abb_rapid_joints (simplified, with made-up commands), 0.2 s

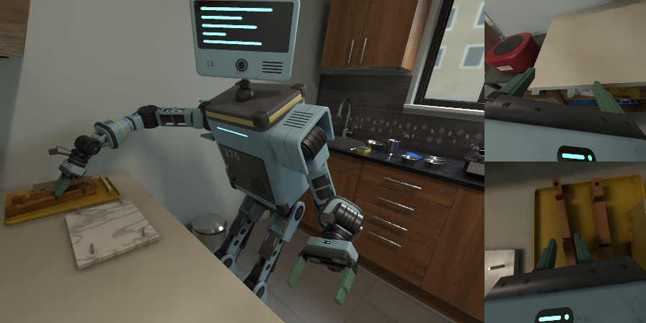R joints 113 59 -106 78 -100 35 19, 667 -440 858, 60 8 -80, 13 -99 0, 34. L joints -11 2 52 144 55 -54 131, 308 471 890, 90 15 -41, -4 -91 -42, 110. Torso joints 409. Base. Camera 710 636 1300, -66 -69 -31, -73 67 7
T_ROB_R: MoveAbsJ [112.8,59.3,-105.5,78.4,-99.8,35.3,18.8], v10, fine, tool0;
T_ROB_R: g_MoveTo 34.0;
T_ROB_L: MoveAbsJ [-10.5,1.7,51.7,143.8,55.0,-53.7,130.6], v10, fine, tool0;
T_ROB_L: g_MoveTo 110.0;
Set_torso [409.3];
Set_base [0.0,0.0,0.0];

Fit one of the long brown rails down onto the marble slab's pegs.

T_ROB_R: MoveAbsJ [110.2,55.8,-105.0,72.8,-97.8,33.3,16.2], v150, fine, tool0;
Set_base [-0.2,0.0,0.0];
